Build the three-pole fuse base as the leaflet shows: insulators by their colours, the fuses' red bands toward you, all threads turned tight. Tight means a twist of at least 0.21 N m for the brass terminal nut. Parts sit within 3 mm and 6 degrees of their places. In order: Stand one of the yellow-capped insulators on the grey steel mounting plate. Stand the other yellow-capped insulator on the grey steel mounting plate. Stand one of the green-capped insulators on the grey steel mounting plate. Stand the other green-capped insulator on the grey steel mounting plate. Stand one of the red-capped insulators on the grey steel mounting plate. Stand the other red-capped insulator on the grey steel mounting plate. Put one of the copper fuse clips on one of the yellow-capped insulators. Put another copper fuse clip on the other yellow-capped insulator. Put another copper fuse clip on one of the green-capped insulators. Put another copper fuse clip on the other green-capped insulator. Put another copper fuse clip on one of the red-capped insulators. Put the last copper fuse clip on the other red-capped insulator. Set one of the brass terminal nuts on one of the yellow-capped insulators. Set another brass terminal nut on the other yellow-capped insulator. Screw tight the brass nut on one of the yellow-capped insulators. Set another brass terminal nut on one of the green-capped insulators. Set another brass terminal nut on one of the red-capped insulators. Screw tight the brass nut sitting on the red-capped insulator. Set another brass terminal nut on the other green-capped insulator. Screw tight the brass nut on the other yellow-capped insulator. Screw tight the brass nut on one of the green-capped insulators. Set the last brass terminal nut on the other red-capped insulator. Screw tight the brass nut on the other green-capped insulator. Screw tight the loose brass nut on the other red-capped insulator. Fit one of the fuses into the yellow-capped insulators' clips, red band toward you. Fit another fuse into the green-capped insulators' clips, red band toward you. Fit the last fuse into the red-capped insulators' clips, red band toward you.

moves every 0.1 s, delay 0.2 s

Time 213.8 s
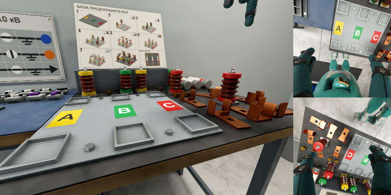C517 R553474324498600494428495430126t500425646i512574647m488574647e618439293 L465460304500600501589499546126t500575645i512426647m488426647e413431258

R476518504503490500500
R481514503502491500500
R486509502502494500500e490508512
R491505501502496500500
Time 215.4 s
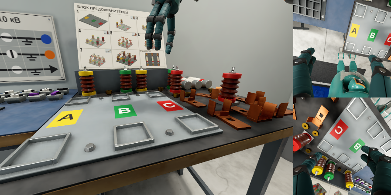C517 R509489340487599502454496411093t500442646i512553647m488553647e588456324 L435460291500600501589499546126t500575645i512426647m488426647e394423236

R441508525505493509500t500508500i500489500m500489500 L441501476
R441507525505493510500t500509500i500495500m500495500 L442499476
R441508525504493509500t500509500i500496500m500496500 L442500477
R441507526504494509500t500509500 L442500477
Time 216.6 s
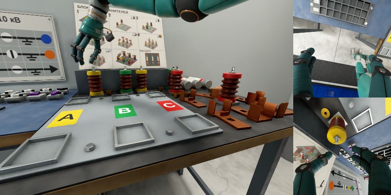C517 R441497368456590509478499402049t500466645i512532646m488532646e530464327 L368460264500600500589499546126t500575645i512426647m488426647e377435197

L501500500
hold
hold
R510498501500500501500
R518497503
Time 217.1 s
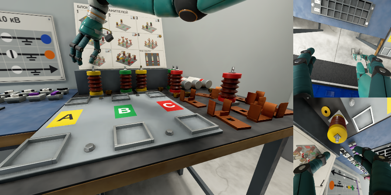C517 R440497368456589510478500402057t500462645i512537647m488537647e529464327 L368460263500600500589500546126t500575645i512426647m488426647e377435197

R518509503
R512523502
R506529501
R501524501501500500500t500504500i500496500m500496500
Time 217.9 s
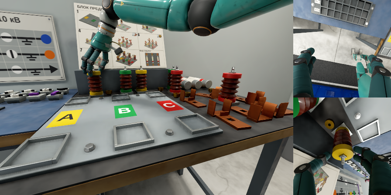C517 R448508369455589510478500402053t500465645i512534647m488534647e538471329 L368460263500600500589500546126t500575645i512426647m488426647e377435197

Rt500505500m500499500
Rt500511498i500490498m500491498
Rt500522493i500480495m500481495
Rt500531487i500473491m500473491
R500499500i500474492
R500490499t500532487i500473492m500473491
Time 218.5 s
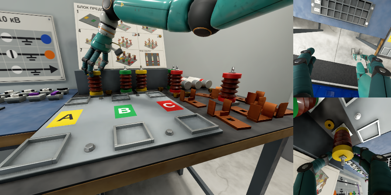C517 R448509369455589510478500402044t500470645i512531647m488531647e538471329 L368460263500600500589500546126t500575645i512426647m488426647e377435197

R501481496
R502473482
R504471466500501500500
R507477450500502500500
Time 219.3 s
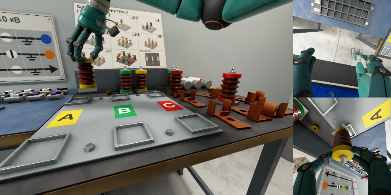C517 R451497345456589512475501403043t500470645i512531647m488531646e546467331 L368460263500600500589500546126t500575645i512426647m488426647e377435197

R508495435499503500500
R508496435
R507497436500502500500
R507502438500502500500
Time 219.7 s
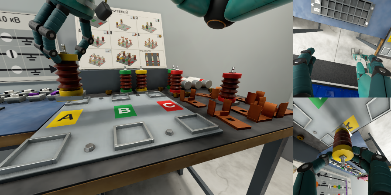C517 R455495316457589513472501404043t500470645i512531647m488531646e548467331 L368460263500600500589500546126t500575645i512426647m488426647e377435197

R506508443
R504513461499501500500e483502497
R503514480
R501508493
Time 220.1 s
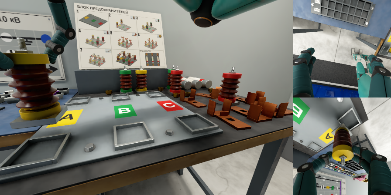C517 R459498291457589514470501405043t500470645i512531647m488531646e539466330 L368460263500600500589500546126t500575645i512426647m488426647e377435197

R500502499500500500500 L500500500
R500499500
hold
R501499499
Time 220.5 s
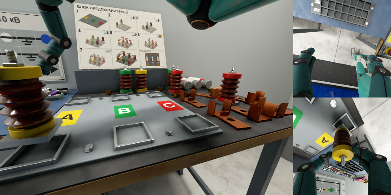C517 R459501288458589515469501405043t500470645i512531647m488531646e536467329 L368460263500600500589500546126t500575645i512426647m488426647e377435197

R504501496
R506504492499500499500
R506506492
R504507494
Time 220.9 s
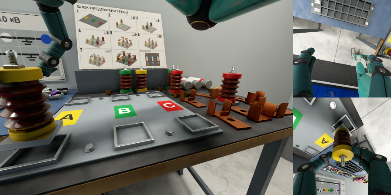C517 R460502287458590514469501405043t500470645i512531647m488531646e536468329 L368460263500600500589500546126t500575645i512426647m488426647e377435197

R502509497
R501509499
R501506500
hold
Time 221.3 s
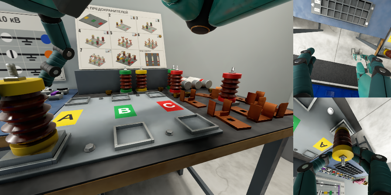C517 R462506285459590514469500405043t500470645i512531647m488531647e536470329 L368460263500600500589500546126t500575645i512426647m488426647e377435197

hold
R500502500t500524492i500480495m500479495
R500501500t500508498i500493499m500493499
Rt500499500i500501500m500501500
R500499499t500498500i500502500m500502500
R500491500t500498500i500504500m500504500
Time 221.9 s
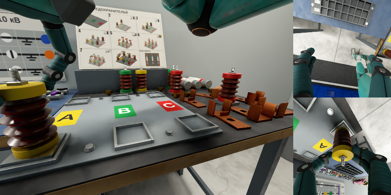C517 R461507285458590514469500405044t500469645i512531647m488531647e537471329 L368460263500600500589500546126t500575645i512426647m488426647e377435197

R500479501500500499500t500501500i500501500m500501500
R503466508t500496500i500505500m500504500
R507458518499501498500t500495500
R513462534498502497500i500503500
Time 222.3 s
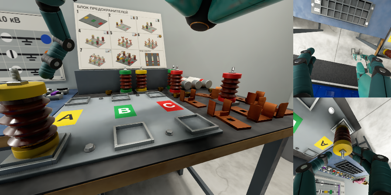C517 R462501286459590513469500405049t500467645i512533647m488533647e536468329 L368460263500600500589500546126t500575645i512426647m488426647e377435197

R517471547498503497500
R520483557498503496500
R522492560498503496500
R523498563499503496500
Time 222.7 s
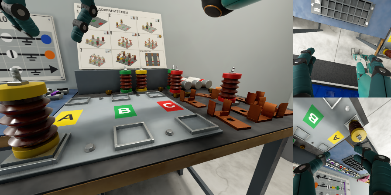C517 R467486302463592513466499406057t500462645i512537647m488536647e546460330 L368460263500600500589500546126t500575645i512426647m488426647e377435197

R522502563499503496500
R522504562499503496500
R522505562499503495500
R522505562499503495500
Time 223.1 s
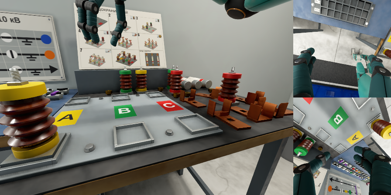C517 R477486330469594511462499408057t500462645i512537647m488536647e561461331 L368460263500600500589500546126t500575645i512426647m488426647e377435197

R522506563498503496500
R522506562499503496500
R522507562499503496500
R520511559499503497500
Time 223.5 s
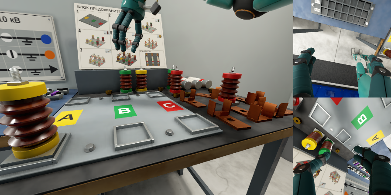C517 R487488357476597509458498409057t500462645i512537647m488536647e566461330 L368460263500600500589500546126t500575645i512426647m488426647e377435197

R518516553500503497500
R512519536
R506518519501501498500
R501512507
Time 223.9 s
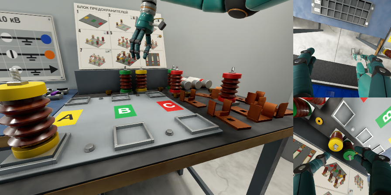C517 R495493382480598509454499411057t500462645i512537647m488536647e561461331 L368460263500600500589500546126t500575645i512426647m488426647e377435197

R499503502501500500500
hold
hold
R497505501
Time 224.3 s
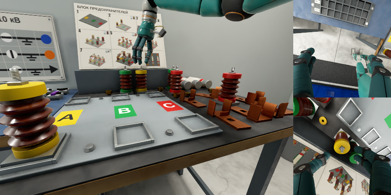C517 R496497385482598509454500411057t500462645i512537647m488536647e559462331 L368460263500600500589500546126t500575645i512426647m488426647e377435197

R495510503
R496516503
R498520501
R500519500
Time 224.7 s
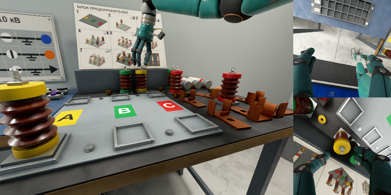C517 R495500386481598510454500411057t500462645i512537647m488536647e558463331 L368460263500600500589500546126t500575645i512426647m488426647e377435197

R500515500t500504500i500496500m500496500
R500508500t500505500i500495500m500495500
R500504500i500495500m500495500
Rt500505500i500495500m500495500
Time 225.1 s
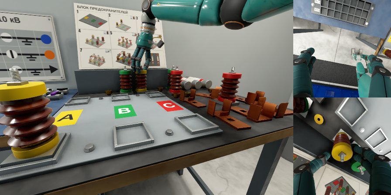C517 R495508386481598510454500411054t500464645i512535647m488535647e559467331 L368460263500600500589500546126t500575645i512426647m488426647e377435197

Rt500505500i500495500m500495500
Rt500499500i500495500m500495500
Rt500505499i500496499m500496499
Rt500518495i500487497m500487497
Rt500531489i500479493m500479493
Rt500533487i500476492m500476492
Rt500533487i500475492m500475492
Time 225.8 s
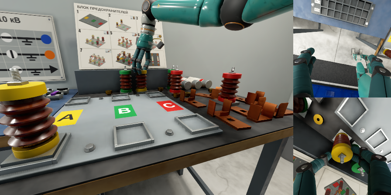C517 R495508386481598510454500411043t500469645i512529646m488529647e559467331 L368460263500600500589500546126t500575645i512426647m488426647e377435197

R500494499m500475492
R500484499
R500466499
R501447498501501499500
R498437494
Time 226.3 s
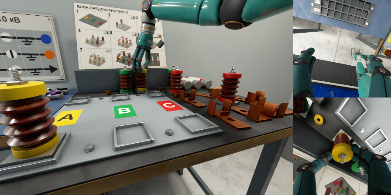C517 R495506386482598509454500411042t500470645i512529646m488529646e559466331 L368460263500600500589500546126t500575645i512426647m488426647e377435197

R492437490501500499500
R482448484501499499500
R471461477501498499500
R460477471500498499500e476483493
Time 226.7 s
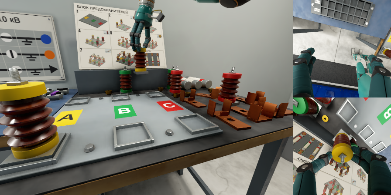C517 R493482384483598511453501412042t500470645i512529646m488529646e553453330 L368460263500600500589500546126t500575645i512426647m488426647e377435197

R452493467500498500500e476489494
R450510467
R450521467500501500500
R453533469499503500500
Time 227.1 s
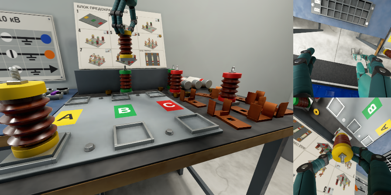C517 R477472372484598511456503410042t500470645i512529646m488529646e543446328 L368460263500600500589500546126t500575645i512426647m488426647e377435197

R455538471499503501500
R458541472499503501500
R460540473499503501500
R467532477500503501500
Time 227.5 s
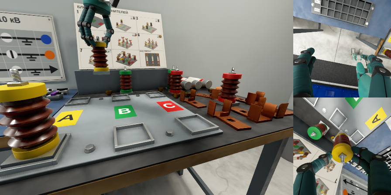C517 R456486358484598510453502412042t500470645i512529646m488529646e531453326 L368460263500600500589500546126t500575645i512426647m488426647e377435197

R478522484
R488512491
R496503497
hold
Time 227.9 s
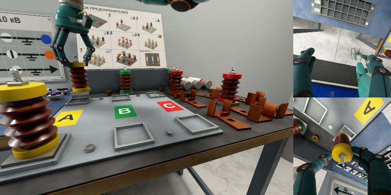C517 R442501348483598510450501414042t500470645i512529646m488529646e522460323 L368460263500600500589500546126t500575645i512426647m488426647e377435197

hold
hold
hold
hold
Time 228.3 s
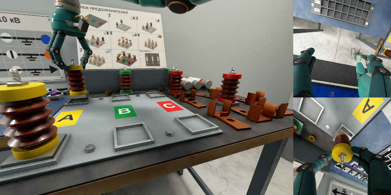C517 R441502347483598510450501414042t500470645i512529646m488529646e521461323 L368460263500600500589500546126t500575645i512426647m488426647e377435197

hold
R501500497499500500500
R501503494499499500500
R501506494
R501507497
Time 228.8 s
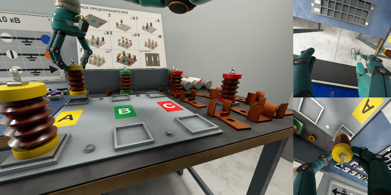C517 R441502347483598510450500414042t500470645i512529646m488529646e521461323 L368460263500600500589500546126t500575645i512426647m488426647e377435197

R500508499
R500507500
R500504500
hold
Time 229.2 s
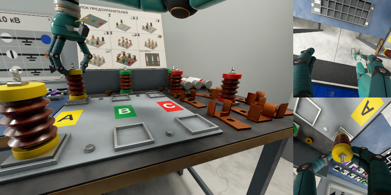C517 R441506345483598509450500413042t500470645i512529646m488529646e522463324 L368460263500600500589500546126t500575645i512426647m488426647e377435197

hold
R500502500t500524492i500481495m500480495
R500501500t500509498i500493499m500493499
Rt500499500i500501500m500501500
R499499500t500498500i500502500m500502500
R499490500t500497500i500503500m500503500
R501478501t500501500i500501500m500501500
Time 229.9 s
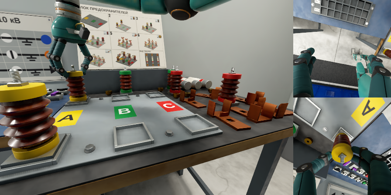C517 R441507345483598509450500413044t500468645i512530647m488530647e522464324 L368460263500600500589500546126t500575645i512426647m488426647e377435197

R507467506500499500500t500496500i500505500m500506500
R516463514m500505500
R526471524
R535484534500499500500
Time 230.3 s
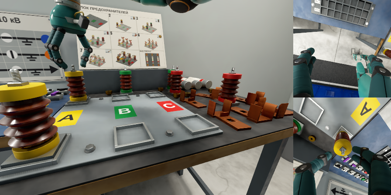C517 R442498346483598509451500413049t500466645i512532647m488532647e522459324 L368460263500600500589500546126t500575645i512426647m488426647e377435197

R543498541
R547508545500499500500i500501500
R547515545
R544517542500499500500
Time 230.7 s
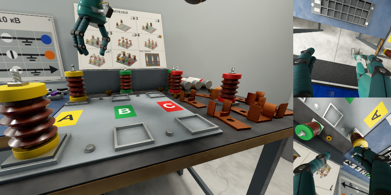C517 R457490360483598509452500412056t500463645i512536646m488536647e532455327 L368460263500600500589500546126t500575645i512426647m488426647e377435197

R533514532
R521509520
R510504510501500500500
R503501503
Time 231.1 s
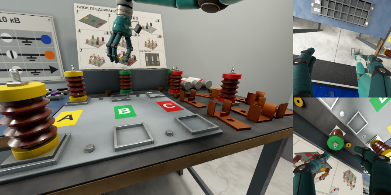C517 R475497378482598509453499412057t500463645i512537646m488536647e543458330 L368460263500600500589500546126t500575645i512426647m488426647e376435197

hold
hold
hold
hold
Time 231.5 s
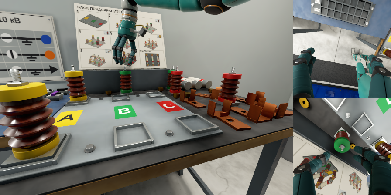C517 R478498381482598509453500412057t500463645i512537646m488536647e544459330 L368460263500600500589500546126t500575645i512426647m488426647e377435197

R499500500
hold
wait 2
R500512500
R500524500
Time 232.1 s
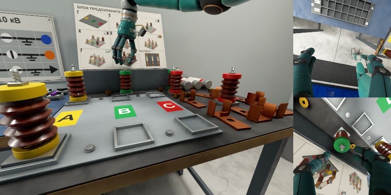C517 R477498381482598510453500412057t500463645i512537646m488536647e544459330 L368460263500600500589500546126t500575645i512426647m488426647e377435197

R501526501
R500520501t500504500i500496500m500496500
R500512500t500505500i500495500m500495500
R500505499m500495500
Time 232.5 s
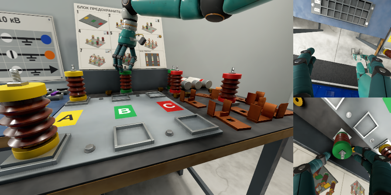C517 R477507381482598510453500412057t500463645i512537646m488536647e545463330 L368460263500600500589500546126t500575645i512426647m488426647e377435197

R500501500t500504500i500495500m500495500
Rt500499500i500495500m500495500
Rt500499500i500495500m500495500
Rt500506499i500496499m500496499
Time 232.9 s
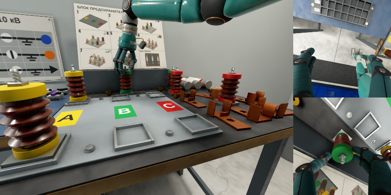C517 R477509381482598510453500412047t500467645i512532647m488531647e546465331 L368460263500600500589500546126t500575645i512426647m488426647e377435197

Rt500520495i500488497m500487497
Rt500531489i500479493m500479493
Rt500532487i500476492m500476492
Rt500532488i500475492m500475492
R500494499500499500500m500475492
R500485498
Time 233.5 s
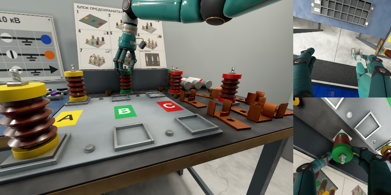C517 R477509381482598509453500412042t500470645i512529646m488529646e546465330 L368460263500600500589500546126t500575645i512426647m488426647e377435197

R502476489i500475492
R505472473
R509474456
R512482443
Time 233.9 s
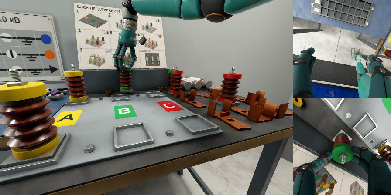C517 R478504379482598509454500411042t500470645i512530646m488529646e547462330 L368460263500600500589500546126t500575645i512426647m488426647e377435197

R513490437500500500500
R513494435
R513495435
R513496434
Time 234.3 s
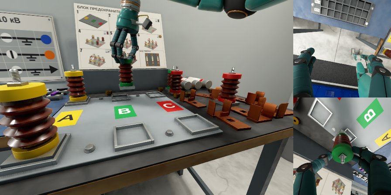C517 R482497356482598510454501411042t500470645i512530646m488529646e561461331 L368460263500600500589500546126t500575645i512426647m488426647e377435197

R512496434500500500500
R512497434
R512500436
R511505438
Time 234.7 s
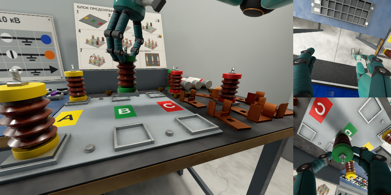C517 R488496327482598510454501411042t500470645i512530646m488529646e569460330 L368460263500600500589500546126t500575645i512426647m488426647e377435197

R509511450e492500502
R505514470e495503502
R501512486e498504502
R500506495
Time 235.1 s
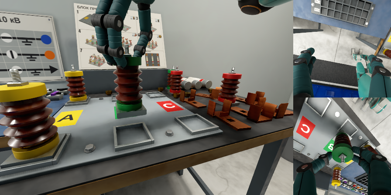C517 R494498302483598510454501411042t500470645i512530646m488529646e568459330 L368460263500600500589500546126t500575645i512426647m488426647e377435197

R500500499
hold
hold
R501501496
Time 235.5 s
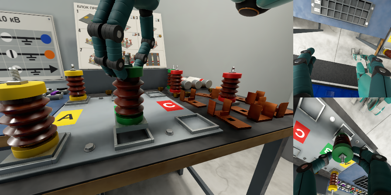C517 R494502298483598510454501411042t500470645i512530646m488529646e567460330 L368460263500600500589500546126t500575645i512426647m488426647e377435197

R502503493499500500500
R502505493
R501507496
R501509498
